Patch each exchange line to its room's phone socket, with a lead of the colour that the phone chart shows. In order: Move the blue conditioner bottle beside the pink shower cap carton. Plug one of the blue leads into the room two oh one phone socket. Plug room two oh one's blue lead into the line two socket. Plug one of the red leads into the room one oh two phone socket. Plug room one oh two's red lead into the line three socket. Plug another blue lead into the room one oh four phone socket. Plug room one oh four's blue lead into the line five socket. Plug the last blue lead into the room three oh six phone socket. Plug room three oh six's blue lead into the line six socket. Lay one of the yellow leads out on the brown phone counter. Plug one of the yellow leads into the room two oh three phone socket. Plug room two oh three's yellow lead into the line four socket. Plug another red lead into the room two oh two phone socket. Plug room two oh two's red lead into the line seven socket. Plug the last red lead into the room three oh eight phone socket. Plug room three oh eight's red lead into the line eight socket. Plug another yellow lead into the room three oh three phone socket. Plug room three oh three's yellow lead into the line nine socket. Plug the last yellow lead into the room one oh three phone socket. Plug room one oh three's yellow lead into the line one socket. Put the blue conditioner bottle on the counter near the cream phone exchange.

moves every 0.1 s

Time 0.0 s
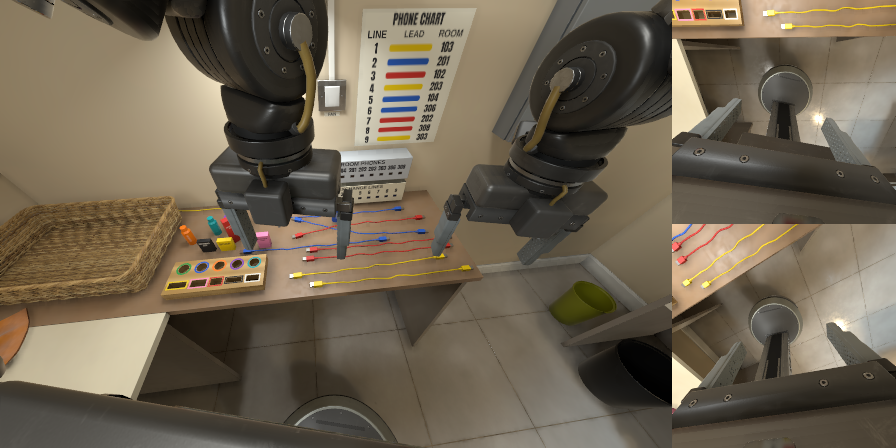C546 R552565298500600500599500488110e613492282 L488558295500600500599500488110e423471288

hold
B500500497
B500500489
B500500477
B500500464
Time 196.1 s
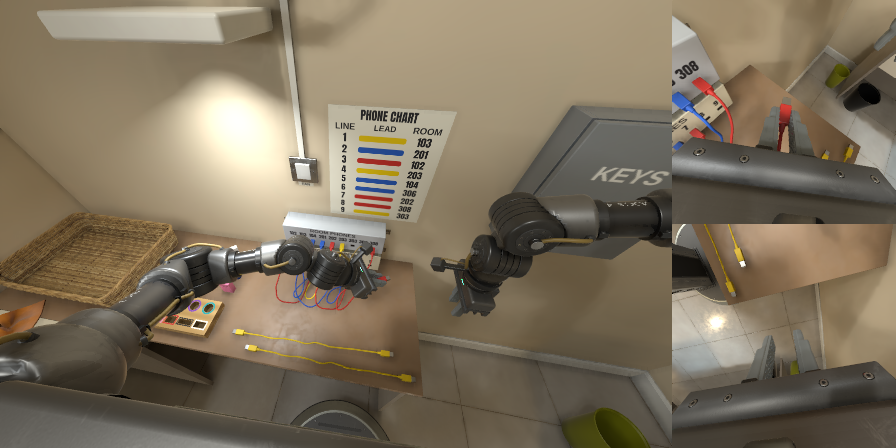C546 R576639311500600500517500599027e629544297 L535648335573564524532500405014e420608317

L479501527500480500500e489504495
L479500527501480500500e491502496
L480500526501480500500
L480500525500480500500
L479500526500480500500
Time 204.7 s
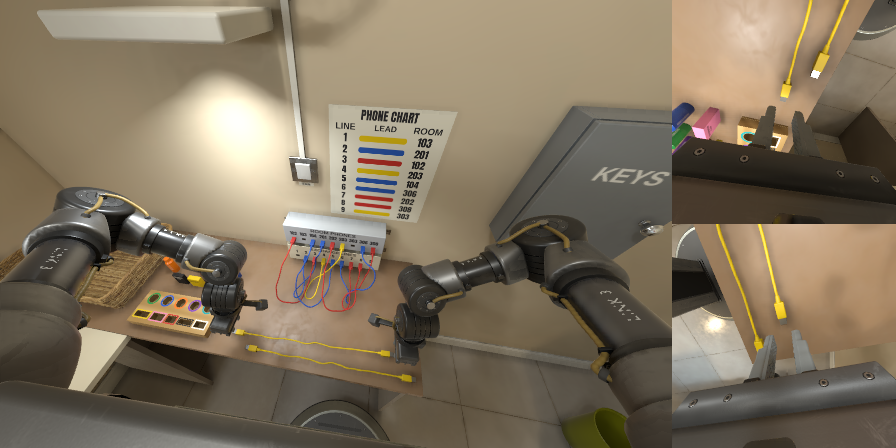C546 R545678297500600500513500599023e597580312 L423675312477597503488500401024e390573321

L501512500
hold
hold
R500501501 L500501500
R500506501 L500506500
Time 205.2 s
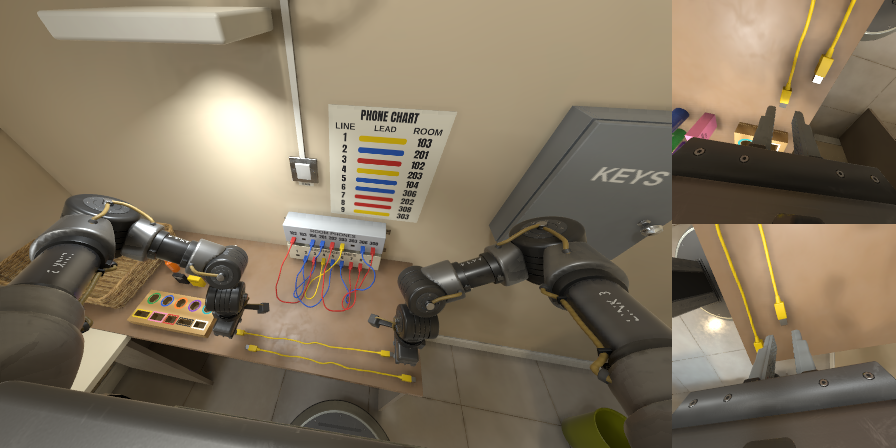C546 R545679297500600500513500599023e596581312 L423679313478597503488500401024e390576321

R500512501 L501512500
R500520500 L501520500500501500500
R500526500e498516494 L501525500e504515499
R500525500 L500525500e503515497
R499519500 L500519500e503511498
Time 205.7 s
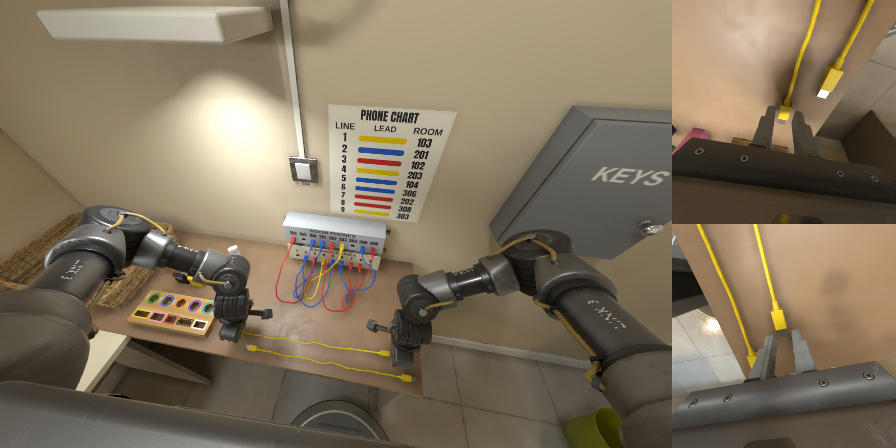C546 R544689297500600500513500599023e596587310 L424689313477597503487500401024e392582320

R500513500 L500513500
R500508499 L500508499
R501504500 L501504499
hold
hold
hold
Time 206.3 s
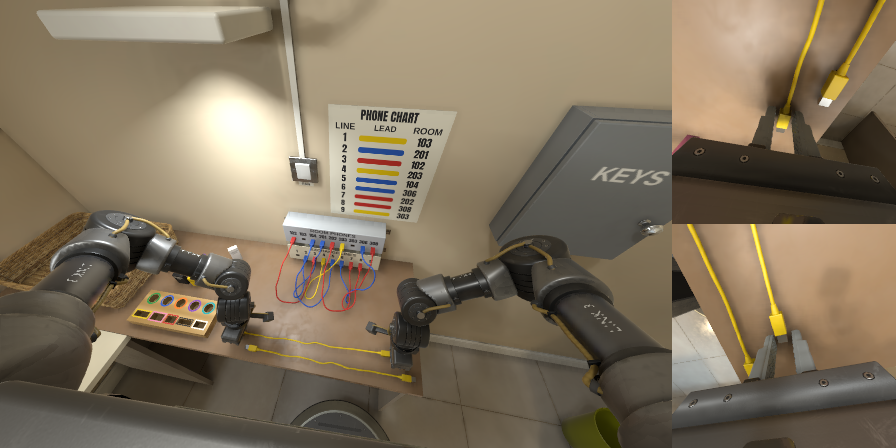C546 R544692297500600500513500599023e595590309 L424692312478597503487500401024e393585319

R500500500500500500478 L500500500500500499476
hold
L499500500500500500500
hold
hold
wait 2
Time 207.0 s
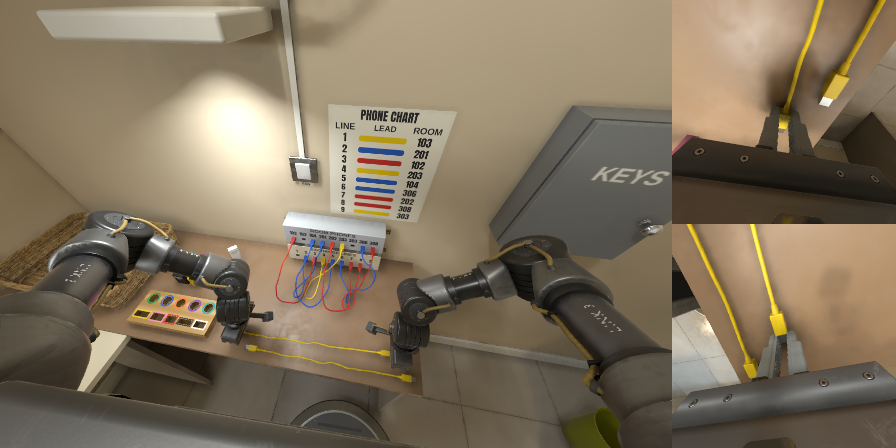C546 R544692297500600500513500599011e596590309 L424692313478598503487500401014e392584319

hold
R500491500 L500492500
R500481500 L501482500
R501468501 L503466501500502500500
R502460502 L508456502500504500500
R505459506 L519457508500510500500e515470517
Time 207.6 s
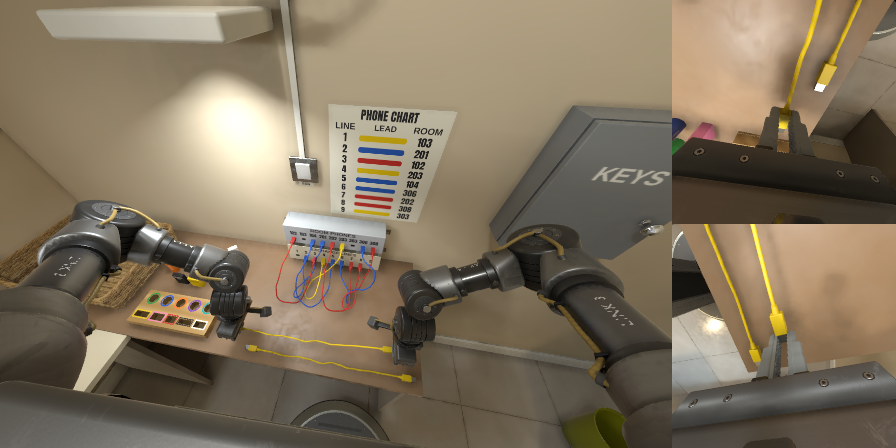C546 R545681298500600500513500599011e597583311 L425681313479598504484500401014e391577321

R507465507 L530467512500516501500e529478521
R508475508 L536479515500519501500e536487520
R508480509500501500500 L539485516500520500500e541485519
R506485508 L538489515500520500500e543483518
R505487507 L538489515500520500500e540484515
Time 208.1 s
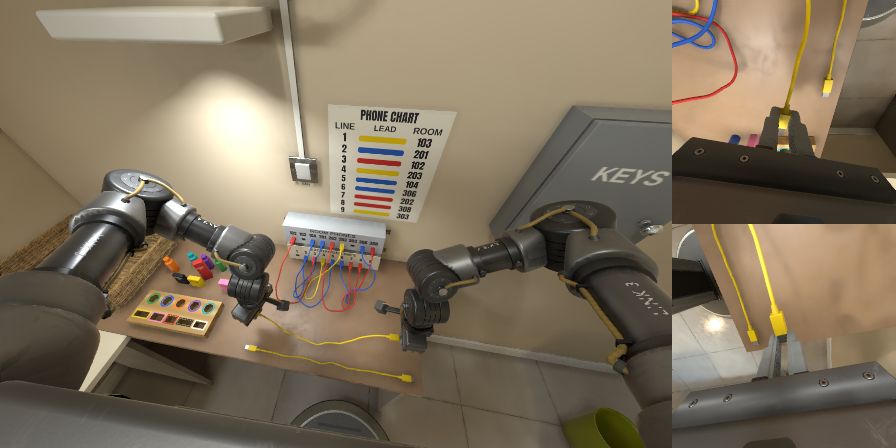C546 R548668301500600500514500599011e601571312 L442669320480597511455501411014e408568330

R505490506 L537489514500520500500e534488511
R505490506 L538489515500520500500
R505491506 L538489515500520500500
R505491506500501500500 L538489515500520500500
R506491505 L538489515500520499500
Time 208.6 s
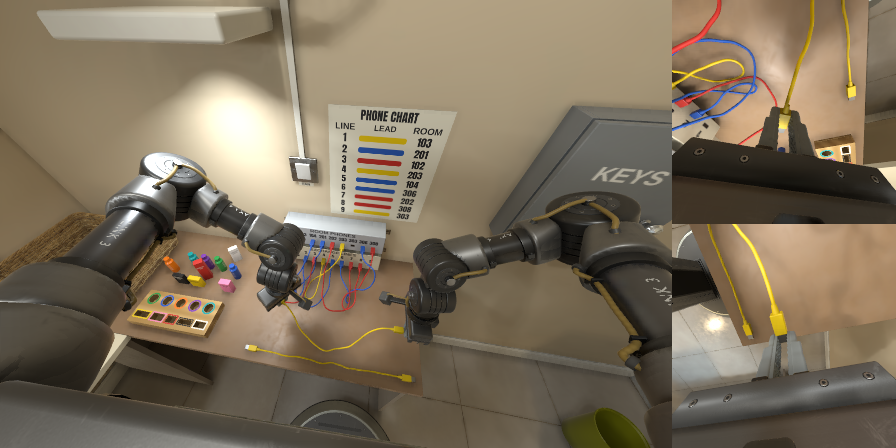C546 R551664305500600500514500599011e604567312 L461664328485597516427500432014e425563335

R505491505e506487500 L538489515500520499500
R505491506e505487500 L538489515500520500500
R505491506e504490499 L538489515501520500500
R505491506 L538489515501520500500
R505491506500501500500 L539489514500520500500
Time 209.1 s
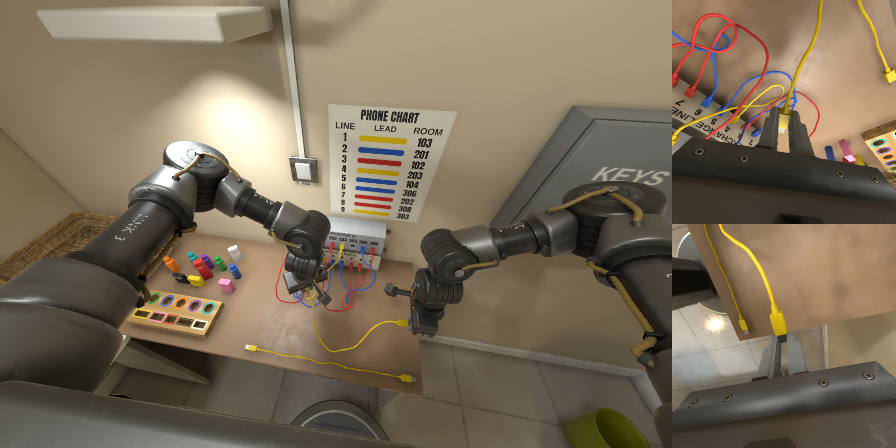C546 R553659308500600500515500599011e607561312 L480659335491597521408500461014e437558336

R505491506 L538489514500520500500
R505490506 L538489514500520499500
R505490506 L538489514500520499500e521488499
R505491506 L538490515500520500500e523490497
R505491506 L539492521501520500500e521497498
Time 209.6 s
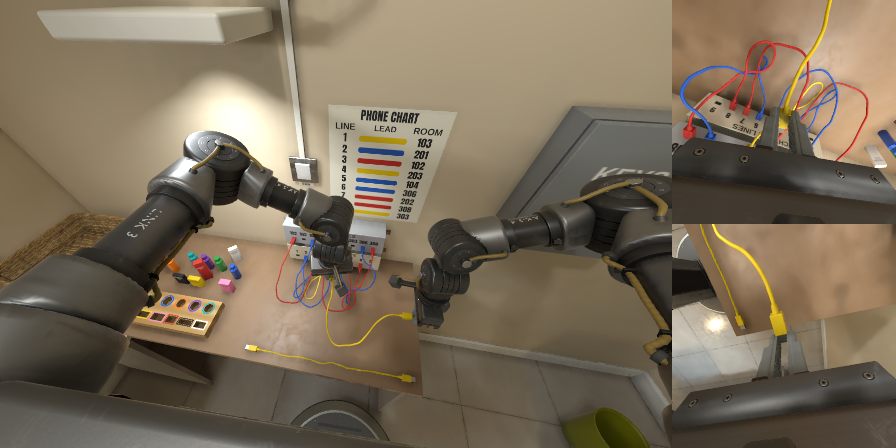C546 R556655311500600500515500599011e609557311 L499653343499597522400500495014e449554336

R506491506500501500500 L538497528501519500500
R505491506 L531505537500514499500
R505491506 L523511543500509499500
R504492506 L513513537
R503494504 L506510525501502500500
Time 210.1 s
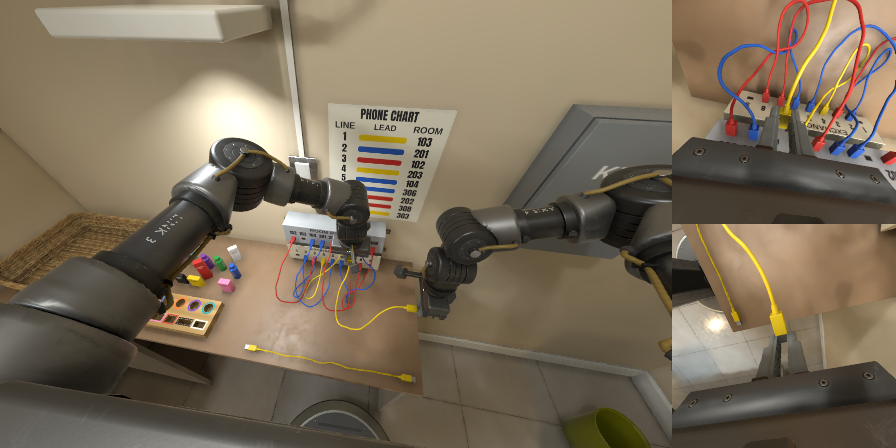C546 R558650314500600500516500599011e612553309 L513655360504598522401500516014e458557334

L502506511
R500498500 L500502504
hold
hold
hold
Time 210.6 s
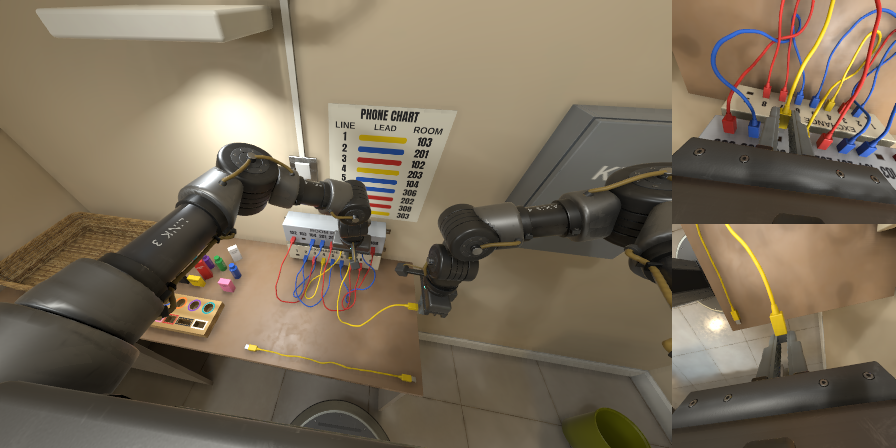C546 R559649314500600500516500599011e612552309 L513657363504597523401500517014e460558333

L500500504499499500500
L501500508
L501500511
L502500512
L502500512
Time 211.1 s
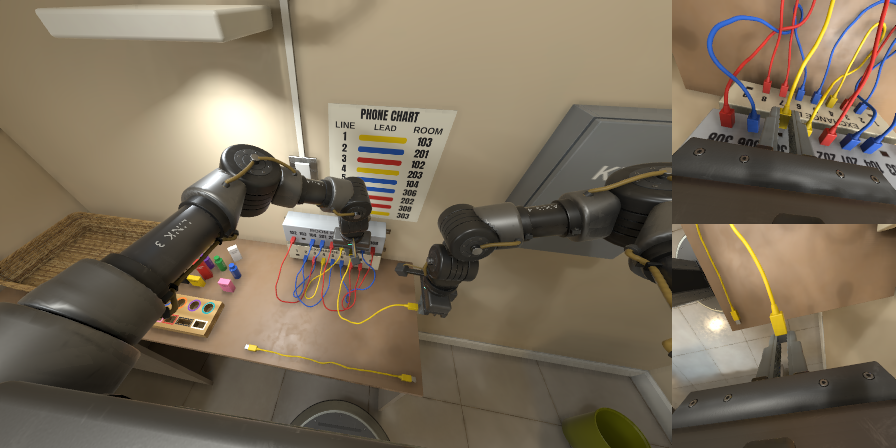C546 R559649314500600500516500599011e612552309 L514657367504598522401500516014e461559333

L502500512
L501500512
L501500513500500500500
L502501514
L502501515
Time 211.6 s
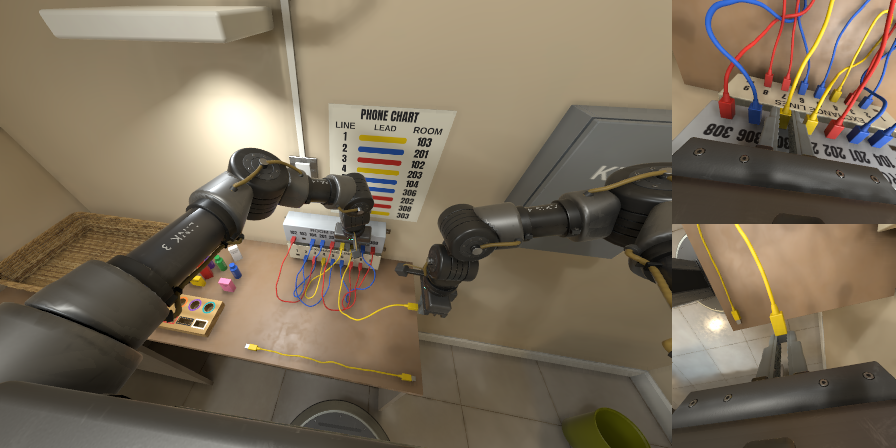C546 R559648315500600500516499599011e612552310 L515657372504598520401500516014e465560333

L501501512
hold
L500501509
L500501505
L499501501
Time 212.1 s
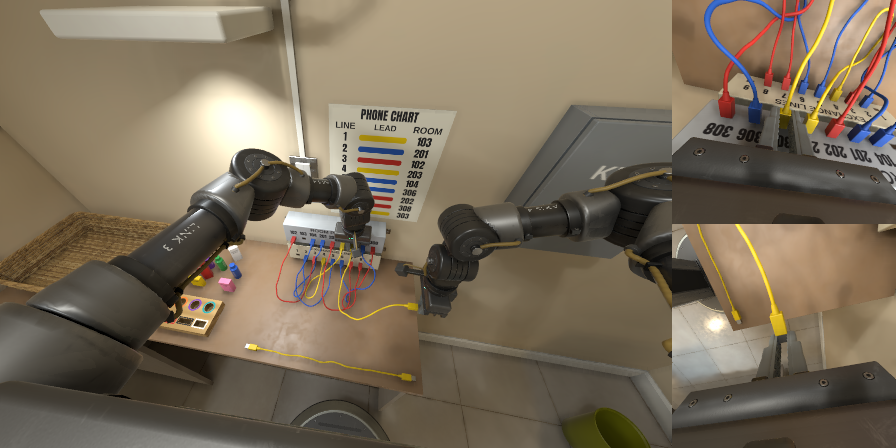C546 R559648315500600500516500599011e612552310 L515657372503598520401500517014e465560333

L499501498
L499501497
hold
hold
L499500498499500500511
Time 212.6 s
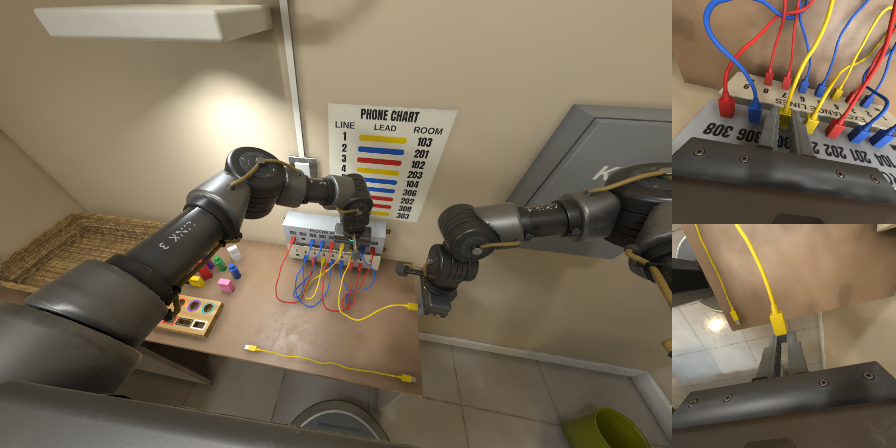C546 R559649314500600500516500599011e612552309 L514657371504597522401500516014e463560332

hold
hold
hold
L500499499
L499493497
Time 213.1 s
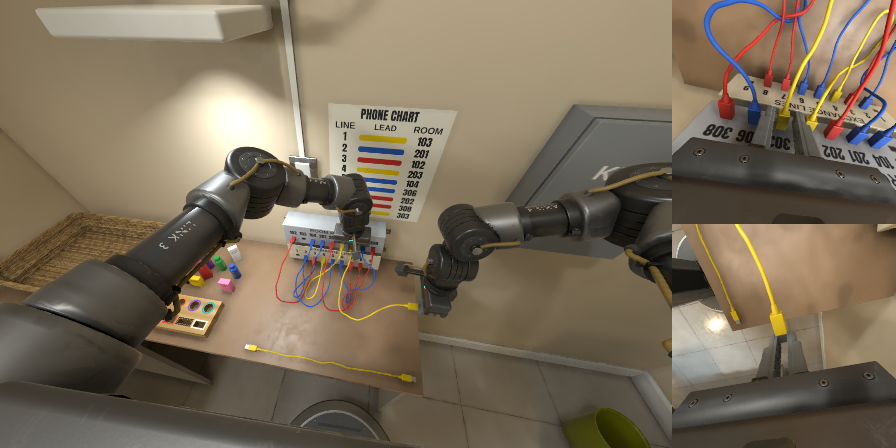C546 R559649314500600500516500599011e612552309 L514657370504598521401500516025e463560332

L498484492500499500500
L497472483498497499500
L497464474496494497500e481473505
L498464468493490495500e478475505
L501471467490486493500e479483504
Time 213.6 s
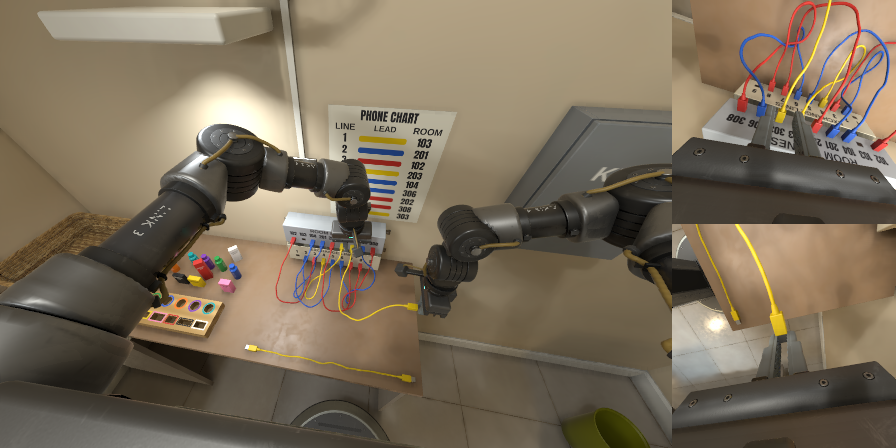C546 R559649314500600500516500599011e612553309 L513643359507599516400506506025e456551335

L506483471488484492500e484495503
L511492477488485492500e490505501
L514498479488485493500
L515498480489485493500
L515496480489484492500
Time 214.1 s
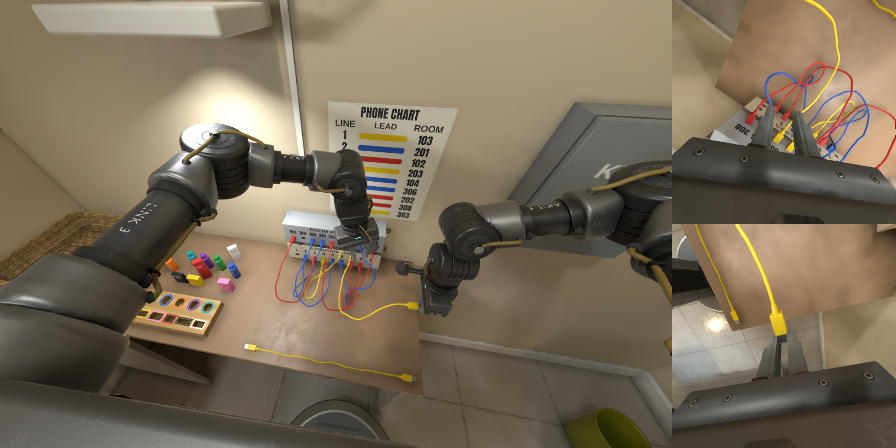C546 R559648314500600500516500599011e612551309 L519638348518598500404518477025e450550335

L514497480489485492500
L514497480489485492500
L514497481489485492500
L514498481489485492500
L515497481489485492500
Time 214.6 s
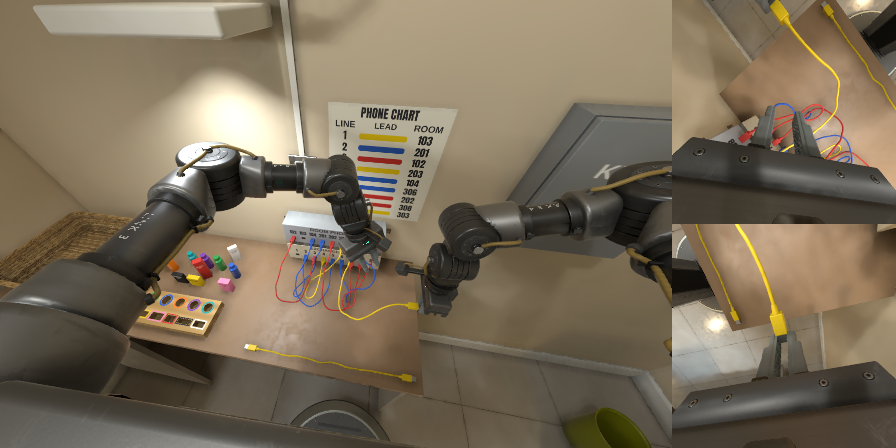C546 R559648314500600500516500599011e612552309 L526636339532594490415523452025e445558336

L515497482489485493500
L514497481489485492500
L515497481489484492500
L514497482489485492500
L515496483489485492500
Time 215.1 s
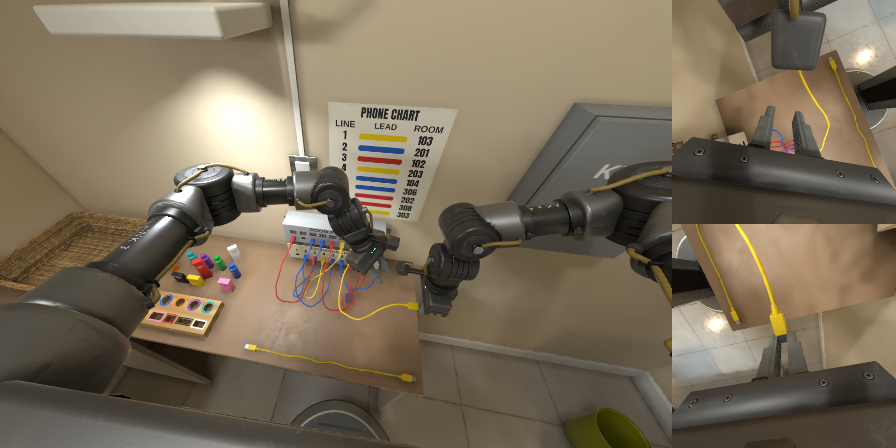C546 R559648314500600500516500599011e612552309 L534635329549585483437521425025e440568335

L515496482489485492500
L515496482489484492500
L514496482489485492500
L514496482489485492500
L514497483489485492500
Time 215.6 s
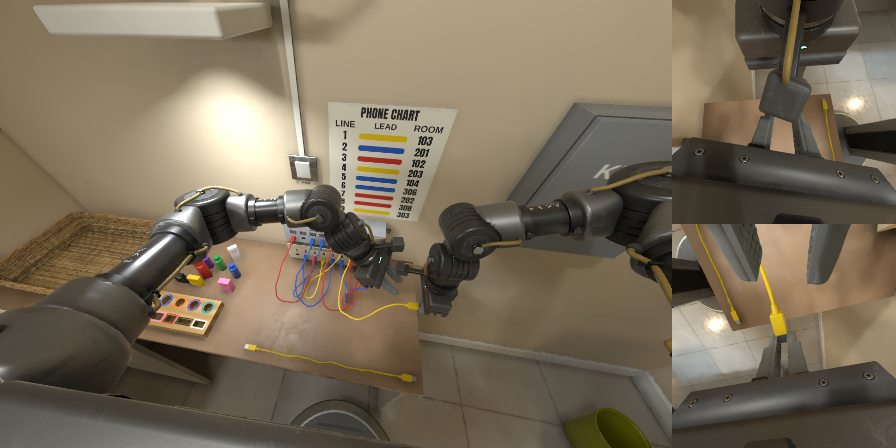C546 R559648314500600500516500599011e612552309 L541633321564575483462512408025e435579332

L516503485489484492500
L517509487490485492500e497529487
L518520491491488494500
L518527495493490495500
L515529497496494497500
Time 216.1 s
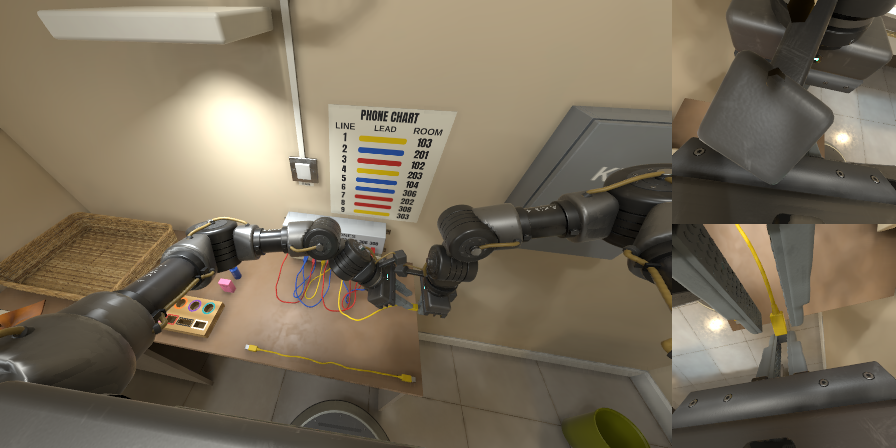C546 R559649314500600500516500599011e612553309 L550642316575565487483500401025e435595326

L512523498
L508515499
L505510499
hold
L500502500
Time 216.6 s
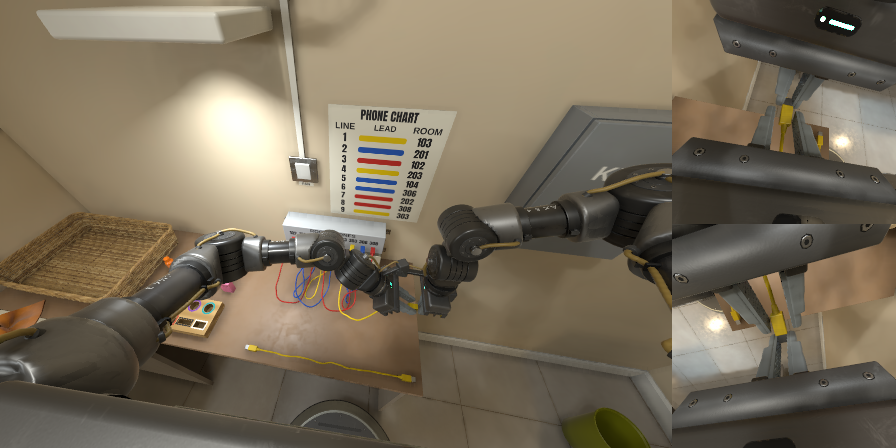C546 R559649314500600500516500599011e612553309 L553648316576564488484500401025e438601323

hold
L500500500500500500475
hold
hold
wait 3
R500500499500500500516
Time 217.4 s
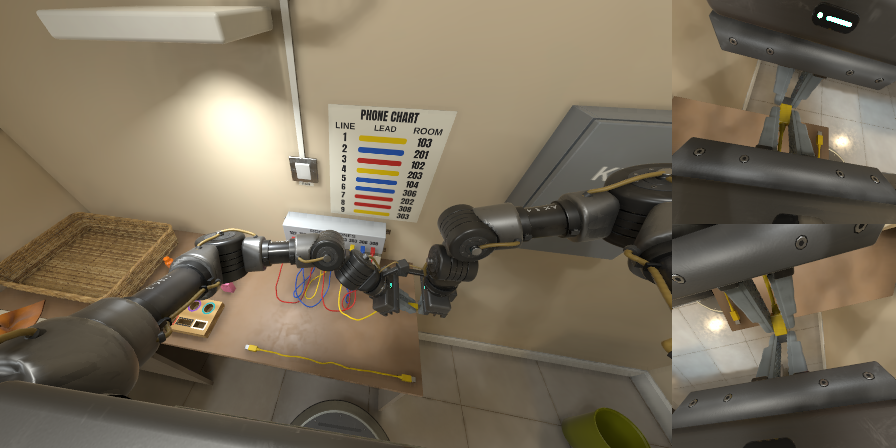C546 R559649314500600500516500599011e612552309 L553649315576564488484500401014e438601323

hold
hold
hold
hold
hold
R502498499 L495500501
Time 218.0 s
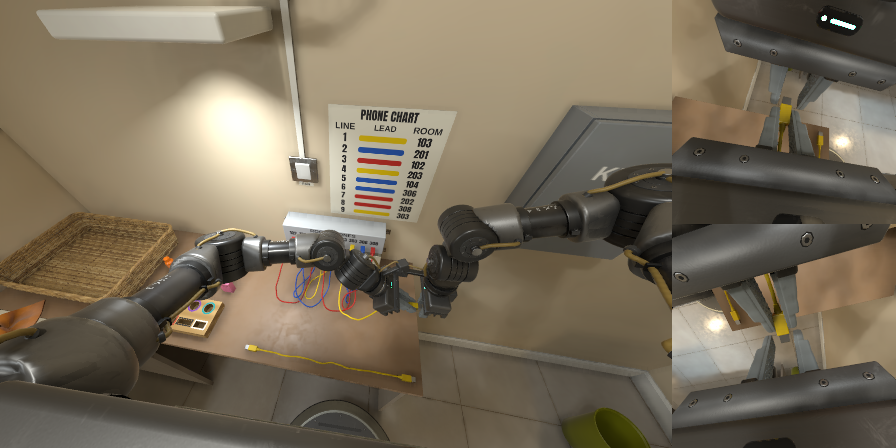C546 R559649314500600500516500599027e612553309 L553649316576564488484500401014e438601323

R507494498 L488500503500499500500
R515488497 L484500508500495500500
R521484497 L486500515500488500500
R527483495 L490500521500483500500
R529485494 L493500524500481500500
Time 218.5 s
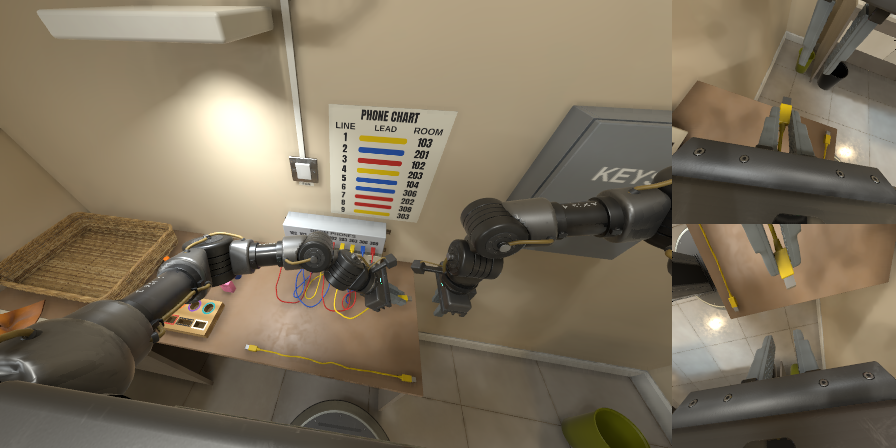C546 R568643313500600501516499599027e621548304 L547649322577564501501500400014e432603322

R528487495 L495500525500480500500
R522490496e519488484 L495500525500480500500
R514493498 L495500525500479500500
R506497499 L493499525500480500500e499505496
L493500524500480500500e501506497
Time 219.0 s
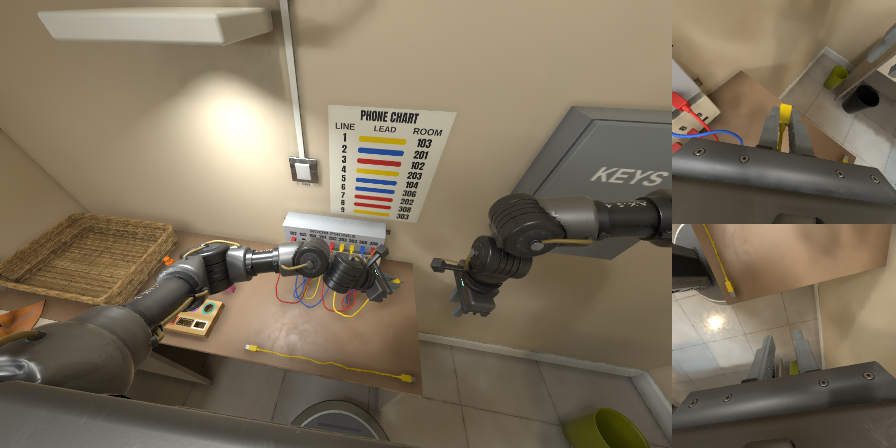C546 R576639311500600501516499599027e629544297 L544649333573564524532500405014e429607319

R500500500 L493500524501480500500e502506497
L494501524501480500500
L494500524500480500500
L493500523500480500500
L492499523500480500500
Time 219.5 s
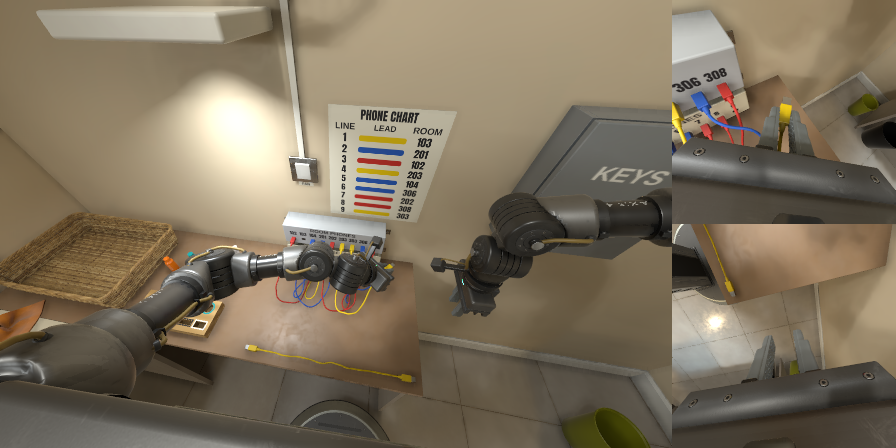C546 R576639311500600500516500599027e629544297 L540649347558564549565500424014e432610317

L492501523500480500500
L493502522500480500500
L494510519501480500500e514501499
L496520515501480500500e517498501
L498531511500480500500e522499500
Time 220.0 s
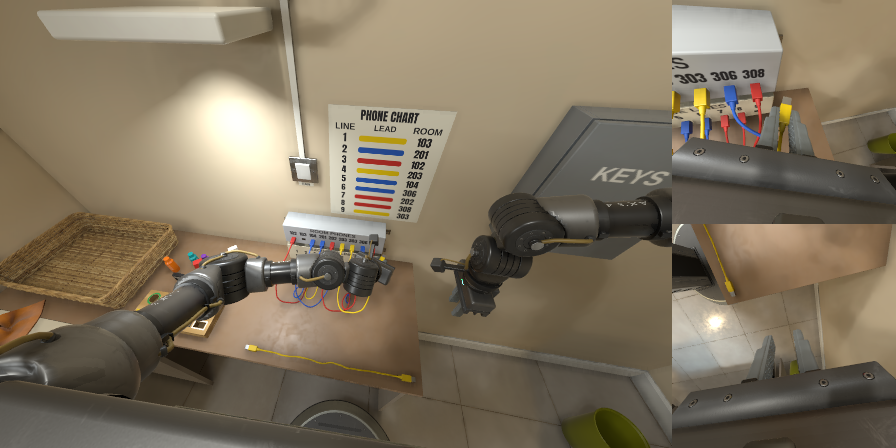C546 R576639311500600500516500599027e629544297 L538653356541564565585500447014e438612316

L499540507500481500500e528502497
L498544505500482500500e529504494
L496544504500484500500
L492541504500486500500
L488538504500489500500
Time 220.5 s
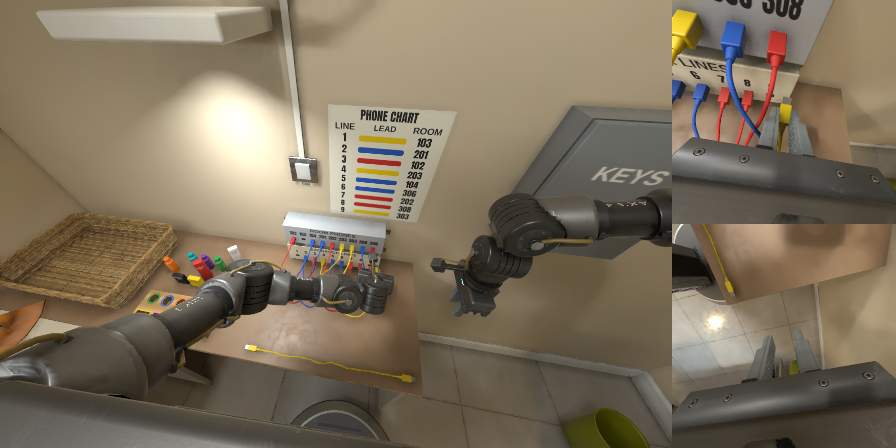C546 R576639311500600500516500599027e628544297 L535675359518564575597500477014e451614312

L486531504500492500500
L487524504500494500500
L491515502
L496507502500499500500
hold
